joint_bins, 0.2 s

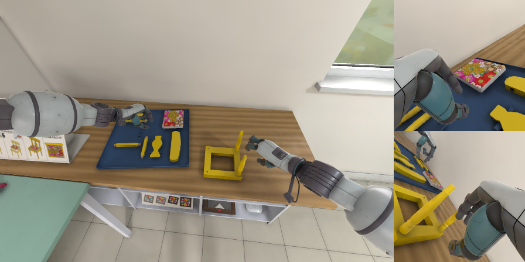R joints 34 63 -40 124 19 -21 22, 620 -194 118, 54 17 -83, 56 66 50, 46, tips 22 25 153, 30 91 154, 5 91 154. L joints 110 59 -124 89 -1 1 106, 797 338 80, 20 -31 -93, -91 29 -29, 12, tips 21 -35 153, 23 -80 155, 9 -54 93. Torso joints 497. Base. Head 6 46. Camera 185 8 686, 69 7 -72, 10 -99 0

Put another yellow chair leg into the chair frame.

128 128 128 128 128 128 128 98 128 128 128 128 128 128 128 128 128 136 119 111 99 145 150 161 24 128 128 128 128 128 128 128 128 128 128 128 128 128 128 128
